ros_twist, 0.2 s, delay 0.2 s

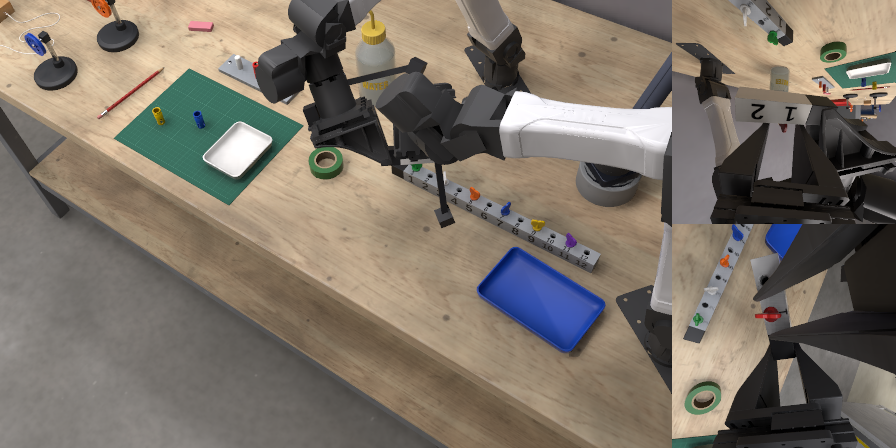R 367 -64 172, -10 59 -80, 21 80 56, 24. L 324 -63 189, -5 -83 -56, 98 -15 12, 32. Camera 573 644 1070, -9 -56 -82, -95 29 -10

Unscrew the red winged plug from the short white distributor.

right_twist: {linear: {x: 0.000, y: 0.003, z: -0.003}, angular: {x: 0.00, y: 0.00, z: 0.00}}
right_gripper: {position: 0.014}
left_twist: {linear: {x: -0.003, y: -0.002, z: -0.002}, angular: {x: 0.02, y: 0.01, z: 0.02}}
left_gripper: {position: 0.000}
